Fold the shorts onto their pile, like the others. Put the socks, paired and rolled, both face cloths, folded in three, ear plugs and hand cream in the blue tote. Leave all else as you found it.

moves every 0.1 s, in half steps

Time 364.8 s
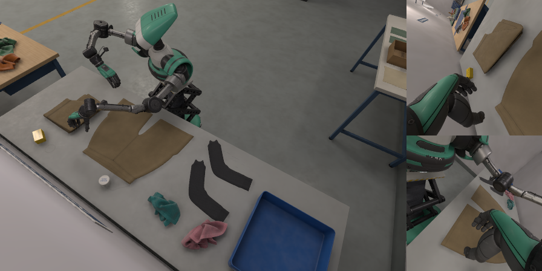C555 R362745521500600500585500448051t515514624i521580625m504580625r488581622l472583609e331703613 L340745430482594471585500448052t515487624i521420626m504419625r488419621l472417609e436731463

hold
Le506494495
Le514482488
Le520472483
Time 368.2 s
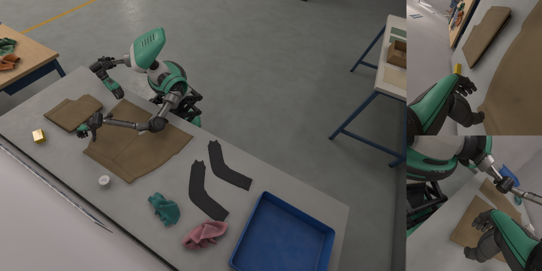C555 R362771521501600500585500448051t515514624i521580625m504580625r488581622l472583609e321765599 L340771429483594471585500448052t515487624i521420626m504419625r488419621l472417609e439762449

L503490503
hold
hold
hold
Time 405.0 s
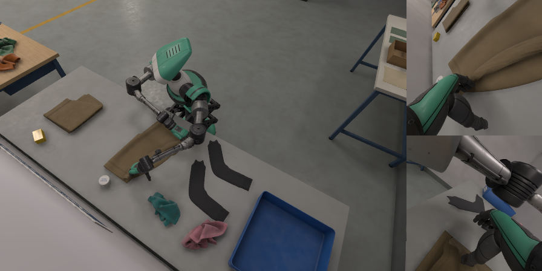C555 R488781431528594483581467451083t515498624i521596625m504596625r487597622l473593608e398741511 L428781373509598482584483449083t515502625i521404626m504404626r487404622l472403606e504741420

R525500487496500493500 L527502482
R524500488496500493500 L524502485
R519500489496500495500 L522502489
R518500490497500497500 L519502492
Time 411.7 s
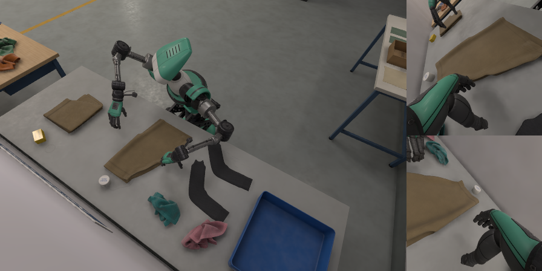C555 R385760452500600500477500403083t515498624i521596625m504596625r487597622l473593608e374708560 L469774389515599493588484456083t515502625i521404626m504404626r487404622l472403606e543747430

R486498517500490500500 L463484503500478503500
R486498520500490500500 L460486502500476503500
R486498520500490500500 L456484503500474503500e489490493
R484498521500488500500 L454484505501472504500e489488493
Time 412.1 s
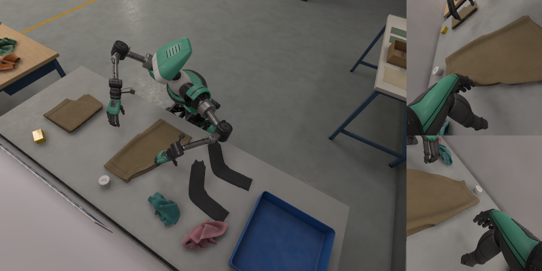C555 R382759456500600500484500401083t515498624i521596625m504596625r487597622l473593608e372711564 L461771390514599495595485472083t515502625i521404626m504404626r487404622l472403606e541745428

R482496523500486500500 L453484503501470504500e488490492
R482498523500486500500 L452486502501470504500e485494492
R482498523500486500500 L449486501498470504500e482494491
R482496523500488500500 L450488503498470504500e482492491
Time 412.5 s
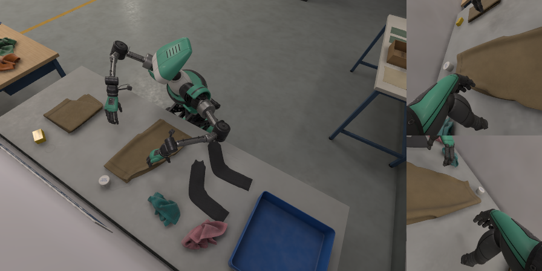C555 R378759461500600500494500400083t515498624i521596625m504596625r487597622l473593608e369714569 L450768390512599499599488494083t515502625i521404626m504404626r487404622l472403606e537743427

R484496524500488500500 L451488504501470504500e481490493
R484496524500486500500 L451490504501470504500e479488491
R484498521500486500500 L451494504501470504500
R484500519502488499500 L453496503498472504500
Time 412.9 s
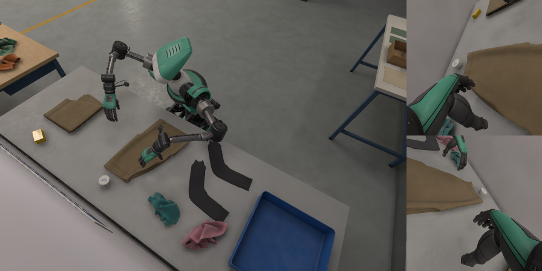C555 R375759466499600499504499400083t515498624i521596625m504596625r487597622l473593608e367717574 L439766391510600502598490517083t515502625i521404626m504404626r487404622l472403606e532741425

R486498520502488499500 L454498502498472504500
R487496522500488500500 L453500503498472504500t500501500i500499500
R487496522500488500500 L450502503498470504500t500496501i499501500m500501500
R487498522500486500500 L449502501497468503500t500499500i500501500m501500500
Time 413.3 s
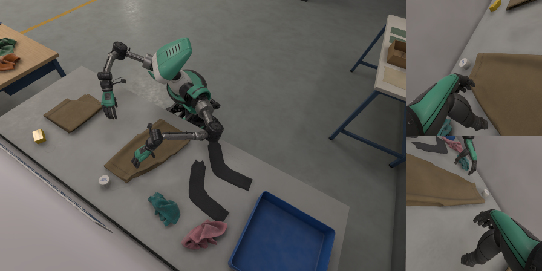C555 R372758470500600500513500401083t515498624i521596625m504596625r487597622l473593608e365721577 L429766392506600503592493538083t515502625i521404626m504404626r487404622l472403606e526739423

R484498521500486500500 L447504503497466503500t500497500i500501500m500501500
R485496523500486500500 L446506504497466505500t500502499
R485496523500486500500e499506514 L444506502497466505500t500499500i500501500e458482496
R487496522500486500500e499506514 L446506501495466504500t500501500i500500499
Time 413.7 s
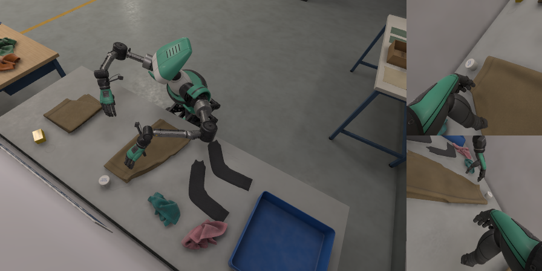C555 R368758475500600500523500403083t515498624i521596625m504596625r487597622l473593608e364723581 L417768392503600502580496560081t515501625i521405626m504405626r487404622l472403606e517736421

R486496520500486500500e498508510 L449506501497468503500t500501500i500499500
R486498520500486500500e498508510 L450510503498470504500t500501500i500499500r501501500
R488498520502488499500 L453512503498472504500
R489496517500490500500 L457510502497476503500
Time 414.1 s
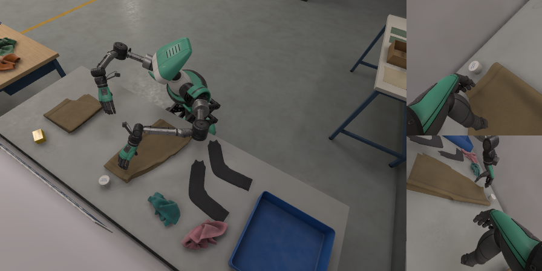C555 R365757479500600500533500405083t515498624i521596625m504596625r487597622l473593608e364725583 L406770392501600501564499577082t515502625i521404626m504405626r488404622l472403606e506733421

R489498515500490500500 L462510501497478503500
R490500513500490500500 L466512500498482501500
R493498511500492500500 L473512499498488501500t500497500i500502500m500501500
R494498508500494500500 L480514501498492501500t500500499i500501500m500500499
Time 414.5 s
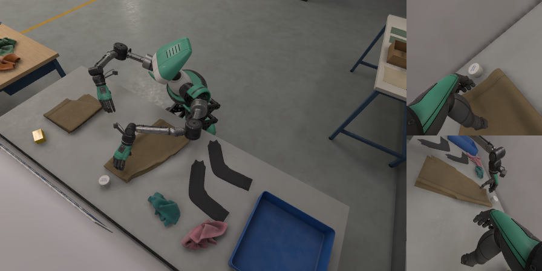C555 R363757482500600500539500408083t515498624i521596625m504596625r487597622l473593608e364726584 L398773392500600500553500585081t515501625i521405626m504405626r488404622l472403606e497733422

R492498506500496500500 L487520500t500498500i500502500m500501500
R494500505 L490524498t500501500i500499500m500499500
R495500504500498500500 L492526499
L494522500
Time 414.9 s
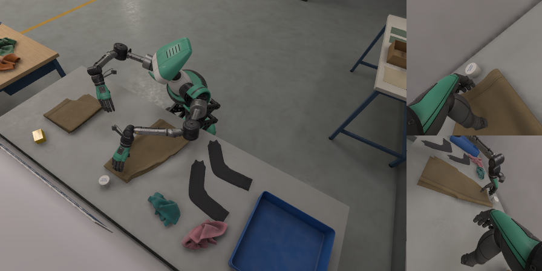C555 R362757483500600500541500409083t515498624i521596625m504596625r487597622l473593608e363727584 L396778392500600499552501586081t515501625i521405626m504405625r488404622l472403606e495735422

R498498501 L498512501
hold
R500498500 L501500502
hold
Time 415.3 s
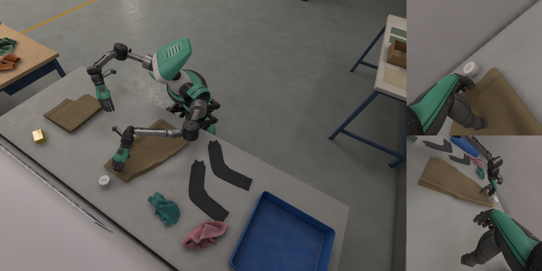C555 R361757483500600500541500409083t515498624i521596625m504596625r487597622l473593608e363727584 L395779392500600499552501585081t515501625i521405626m504405625r488404622l472403606e495735422

hold
L500504500
L500510500
L500516500
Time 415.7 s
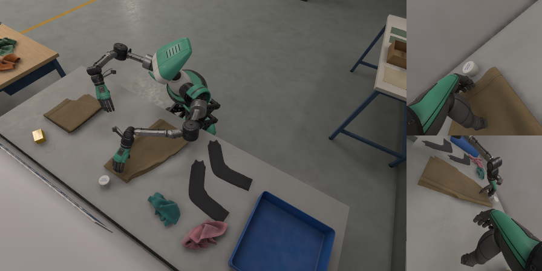C555 R361757483500600500541500409083t515498624i521596625m504596625r487597622l473593608e363727584 L395781392500600499552501585081t515501625i521405626m504405625r488404622l472403606e495736421

L500520500
L500520500
L500520500
L501516502
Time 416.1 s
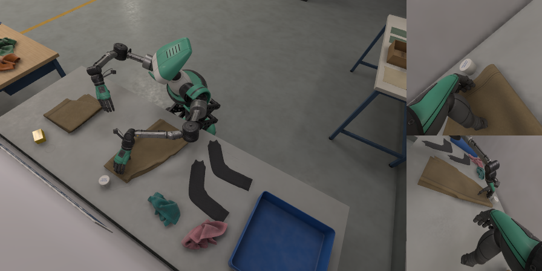C555 R361757483500600500541500409083t515498624i521596625m504596625r487597622l473593608e363727584 L395785392500600499552501585081t515501625i521405626m504405625r488404622l472403606e495738421

L503512500
hold
L500504500m500501500
Le498494501
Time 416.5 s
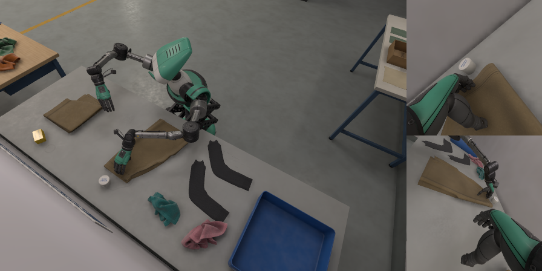C555 R362757483500600500541500409083t515498624i521596625m504596625r487597622l473593608e363727584 L395786392499600499552501585081t515501625i521405625m504405625r488404622l472403606e495738421

hold
Lt499501500i500501500
Lt499498500i500503500m500503501r500502500l500502501
Lt500497500i500502500m500502500r500506500l500505502
L501502502t500491501i500504501m500503500
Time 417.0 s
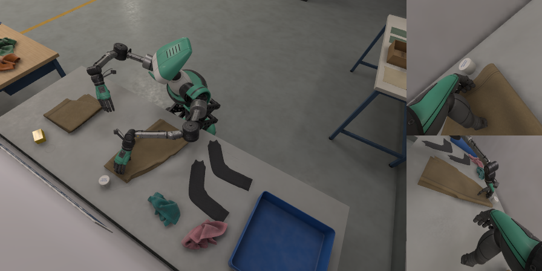C555 R361757483500600500541500409083t515498624i521596625m504596625r487597622l473593608e363727584 L395786392499600499552502585078t515499625i521406625m504406625r488408622l472407608e495737421

Lt500485501i500507501m500505500r500505500l500504501
Lt500486500i500507500l500502501
L501504502i500506500m500504500
L501504502t501491499i500506500m500505500r499503500l500503501
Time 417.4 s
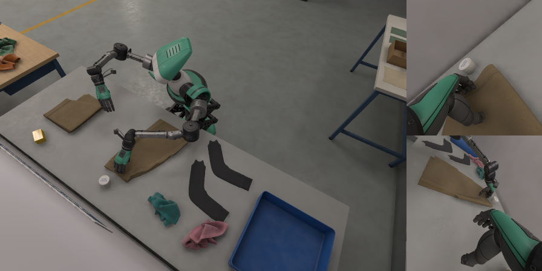C555 R362757483500600500541500409083t515498624i521596625m504596625r487597622l473593608e363727584 L395786392499600499552502585060t515487625i521412626m504410625r488412622l472409609e495737421

Lt501495499i500506500m500507500r499507500l500507501
Lt500497499l500504500
L503504503t500502500i500502500m500503500r500503500
Lt500507500i500499500m500499500r500497500l500497500
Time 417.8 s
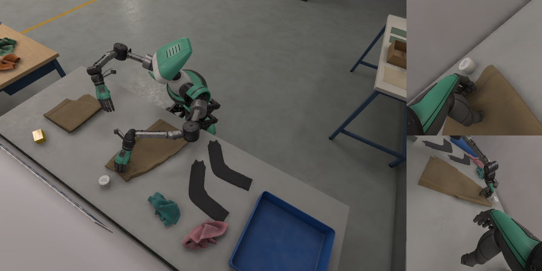C555 R361757483500600500541500409083t515498624i521596625m504596625r487597622l473593608e363727584 L396786392499600499552502585054t515484624i521416626m504415625r487418622l472414609e495737421

Lt500510500i500497499m500498500r500495500l501498500
Lt500509500m500498500r500495500l500497500
Lt500507500i500497500
Lt500505500
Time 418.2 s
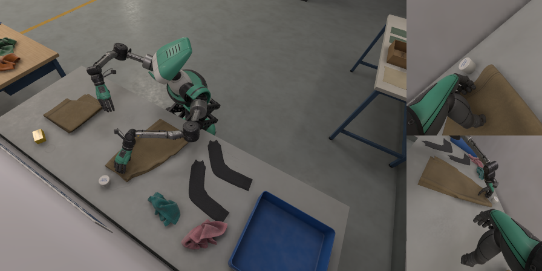C555 R362757483500600500541500409083t515498624i521596625m504596625r487597622l473593608e363727584 L396786392499600499552502585067t515494624i521413625m504413625r487412622l472410609e495737421

Lm500499501
Lt500498500i500502500m500502501r500502500l500502500
Lt500493500i500503500m500501500r500506500l500506500
L501504502t500488500i500506500m500503500
L503504503t501484499i500508500m500505499r500505500l500503500
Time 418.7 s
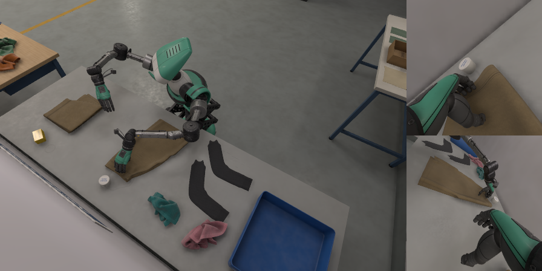C555 R361757483500600500541500409083t515498624i521596625m504596625r487597622l473593608e363727584 L396786392499600499552502585060t515489624i521415625m504414625r487417622l472416609e495737421

Lt501486499i500509500m500506500r500504500l500502500
L501504504t501488499i500509500m500507500r500505500l500505500
L501504504t500491499i500509499m500507500r500507500l500507500
L503502503t500493499i500509499m500507500r500507500l500507500
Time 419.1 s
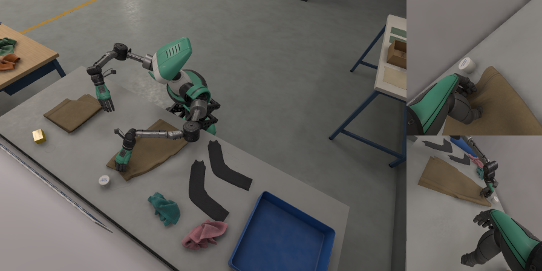C555 R362757483500600500541500409083t515498624i521596625m504596625r487597622l473593608e363727584 L396786393499600499552502586037t516474623i521423625m504421625r487423622l472421609e496737421

L503504503t500494499i500508499m500507500r500507500l500506500
L503504503t500498500r500506500l500505500
Lt500498500i500504500m500504500r500505500l500505500
L503502503t500499500m500503500r500504500l500504500
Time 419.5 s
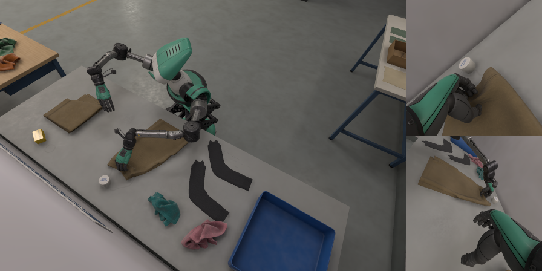C555 R362757483500600500541500409083t515498624i521596625m504596625r487597622l473593608e363727584 L396786393499600499552502586027t516470623i521430625m504428625r487430622l472429609e496737421

Lt500498500i500503500m500503500r500504500l500503500
L503504503t500495499i500505499m500504500l500503500
Lt500493498i500506499m500504500r500503499
L503504503t500492498i500506499m500504500r500503499l500502500
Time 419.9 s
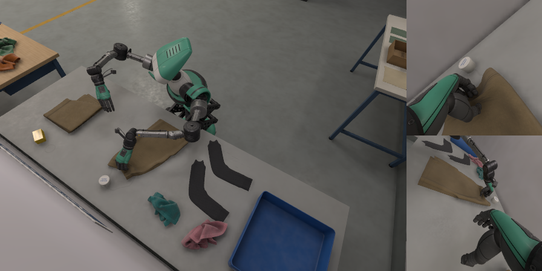C555 R362757483500600500541500409083t515498624i521596625m504596625r487597622l473593608e363727584 L396786394499600499552502585020t516467623i521434624m504432625r487434622l472433609e496737421

Lt500493498i500505499m500504499l500502500
Lt500494499i500504500r500503500l500503500
L501502502t500495499i500504500m500504500
Lt500495499m500503500r500503500
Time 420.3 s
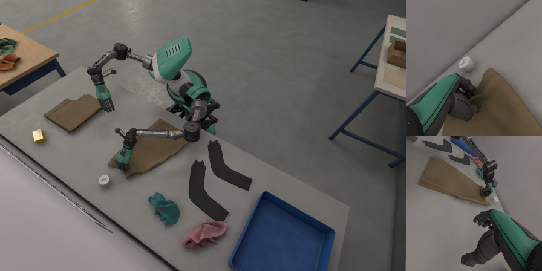C555 R362757483500600500541500409083t515498624i521596625m504596625r487597622l473593608e363727584 L397786394499600499552501585012t516463622i521437625m504435624r487436622l472436609e496737421

L501504502t500494499i499505499m500503500r500503500l500502500
L501504502i499505499m500503500r500503500l500503500
Lt500494499i500505499m500503500r500503500
L501504502t500493498i500505499m500503500r500504500l500502500
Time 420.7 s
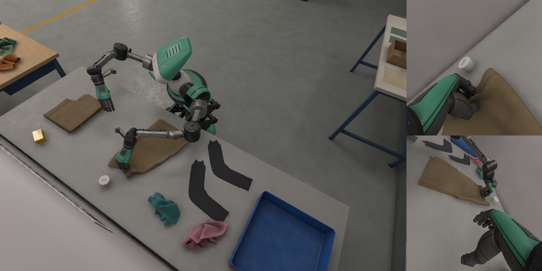C555 R362757483500600500541500409083t515498624i521596625m504596625r487597622l473593608e363727584 L397786394499600499552501585009t516462622i521439625m504437624r487439622l472438609e496737421

Li500505499m500503500l500502500
Lt500493497i500506498m500504499r501503499
Lt501492497r501503499l501502500
hold
Li500505499
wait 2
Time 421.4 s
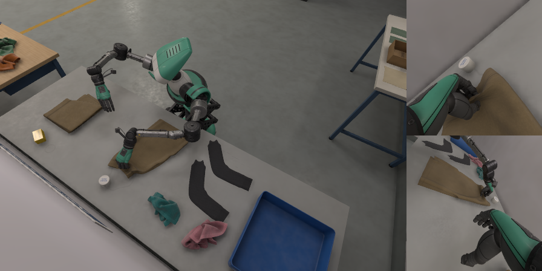C555 R362757483500600500541500409083t515498624i521596625m504596625r487597622l473593608e363727584 L397786394499600499552501585007t516462622i521440625m504439624r488442622l473441609e496737421

L501498502
L501492502
L501484502
L503476503
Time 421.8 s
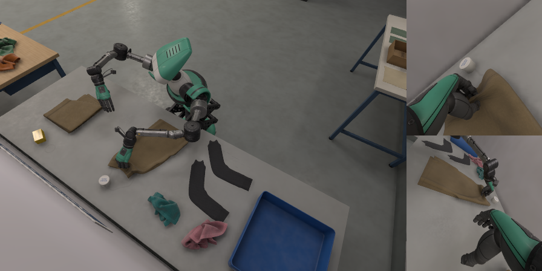C555 R361757483500600500541500409083t515498624i521596625m504596625r487597622l473593608e363727584 L397784395500600499552501585006t516461622i521441625m504440624r488442622l473441609e497737421

L504472505
L504474505m500502500
L504474505r500501500
L504472507i499505498
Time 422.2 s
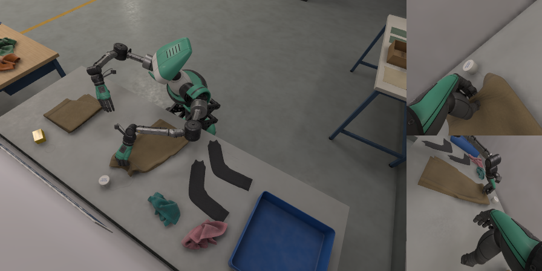C555 R361757483500600500541500409083t515498624i521596625m504596625r487597622l473593608e363727584 L398778396500600499552501585005t516461622i521441625m504440625r488443622l473441609e497735421

L506470510i499506498m500502499r500501500l500501500
L507472512t500492498e505482503
L507472515r500501500
L509472516
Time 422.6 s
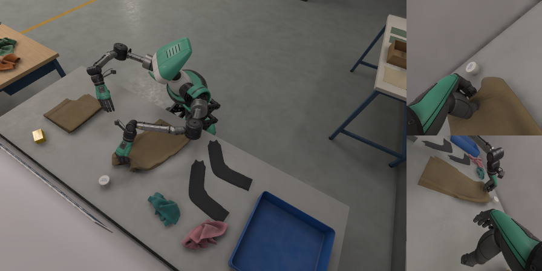C555 R361757483500600500541500409083t515498624i521596625m504596625r487597622l473593608e363727584 L399772398499600499552501586005t516460623i520441625m504440624r488443622l473442609e499732422

L510472515m500503499r500502500
L511474517l500501500
L511476519t501492497
L514476522i500507498
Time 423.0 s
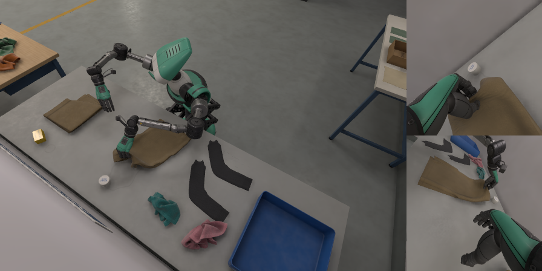C555 R361757483500600500541500409083t515498624i521596625m504596625r487597622l473593608e363727584 L402767402499600499552501585005t516460623i520441625m504441624r488445622l473443609e500731422

L515476524
L516478526
L516480528
L515482527
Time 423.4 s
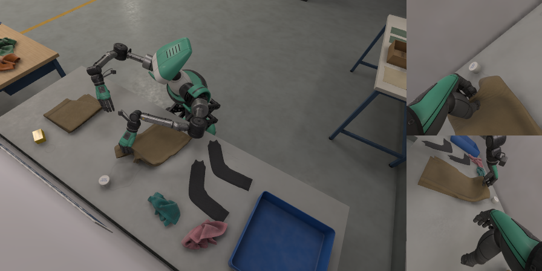C555 R361757483500600500541500409083t515498624i521596625m504596625r487597622l473593608e363727584 L405763408499600499552501585005t516460623i521441625m504441624r488445622l473443609e503729422

L512484521
L510488515
L505494509
hold
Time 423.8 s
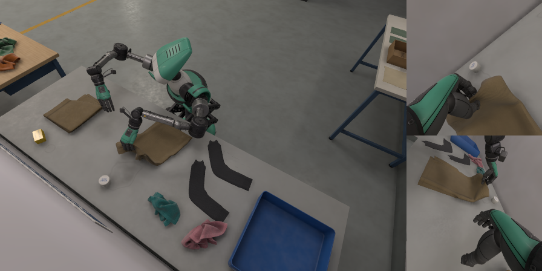C555 R361757483500600500541500409083t515498624i521596625m504596625r487597622l473593608e363727584 L407761410499600499552501586005t516460623i521441625m504441624r488445622l473443609e504729422

hold
hold
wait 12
B496499500
B486496500
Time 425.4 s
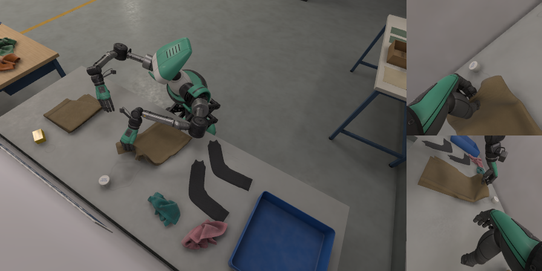C555 R362757483500600500541500409083t515498624i521596625m504596625r487597622l473593608e364727585 L407761411500600499552501585005t516460623i521441625m504441624r488445622l473443609e505729423

B472491499
B459487499
B450485499
B445484499
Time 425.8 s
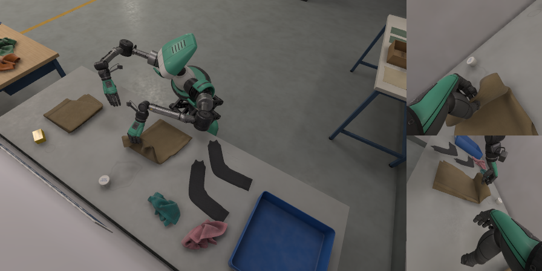C555 R370757498500600500541500409083t515498624i521596625m504596625r487597622l473593608e373727599 L415761426500600499552501585005t516461623i521441625m504441624r488445622l473443609e513729437

B444483499
B447483500
B453485500
B462489499
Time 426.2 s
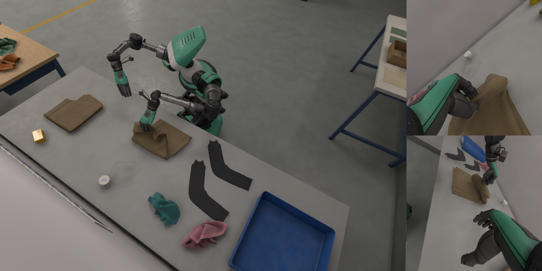C555 R383757519500600499541500409083t515498624i521596625m504596625r487597622l473593608e385727620 L428761446500600499552501585005t516461623i521441625m504441624r488445622l473443609e525729457

B475493499
B489497500
hold
hold
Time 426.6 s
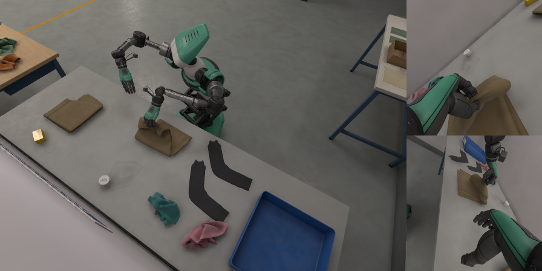C555 R386757524500600499541500409083t515498624i521596625m504596625r487597622l473593608e389727626 L431761452500600499552501585005t516461623i521441625m504441625r488445622l473443609e529729463

hold
hold
hold
hold
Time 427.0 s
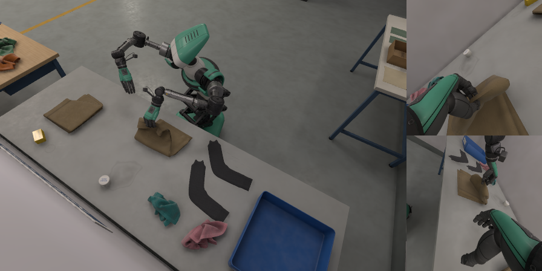C555 R387757525500600499541500409083t515498624i521596625m504596625r487597622l473593608e389727626 L431761452499600499552501585005t516461623i521441625m504441625r488445622l473443609e529729463

hold
R500498500 L500498500
hold
hold
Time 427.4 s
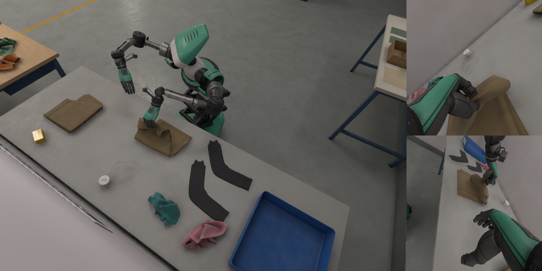C555 R386757524500600500541500409083t515498624i521596625m504596625r487597622l473593608e389727625 L431761451500600499552501585005t516461623i521441625m504441625r488445622l473443609e529729463

hold
L501500502
L505504506497500503500
L507508512491500505500
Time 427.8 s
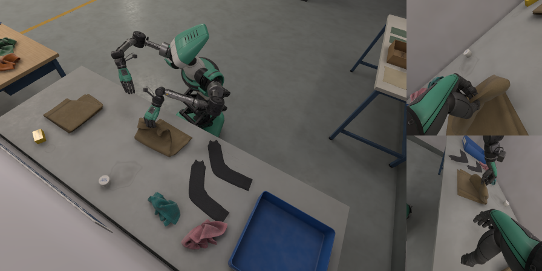C555 R386757524500600500541500409083t515498624i521596625m504596625r487597622l473593608e389727625 L431762452498600497552503585005t516461623i521441625m504441625r488445622l473443609e530729463

L511514517488500507500
L512516521486500509500
L515518524485500510500
L515520524484500509500
